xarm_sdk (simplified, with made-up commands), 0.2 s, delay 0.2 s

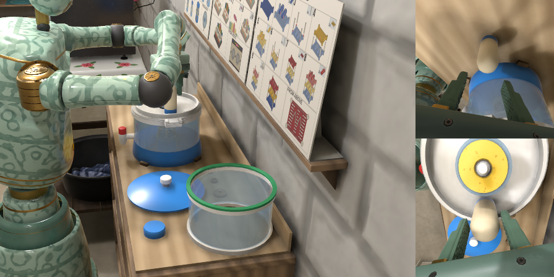R 470 -94 251, -1 0 -100, 98 21 -1, 49. L 503 160 140, -22 -27 -94, 76 -65 0, 53. Base. Camera 222 -1633 848, 21 87 -44, 97 -23 2
right.set_servo_cartesian([469.6, -93.8, 250.7, -179.7, -0.3, 102.1])
right.set_gripper_position(378)
left.set_servo_cartesian([502.6, 160.3, 139.9, 180.0, 20.4, 49.8])
left.set_gripper_position(409)
base.move(0.0, 0.0, 0.0)

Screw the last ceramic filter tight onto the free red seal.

right.set_servo_cartesian([469.8, -94.5, 251.2, -179.6, -0.4, 105.3])
right.set_gripper_position(262)
left.set_servo_cartesian([502.5, 160.2, 139.9, 180.0, 20.4, 49.8])
base.move(0.1, 0.1, 0.0)
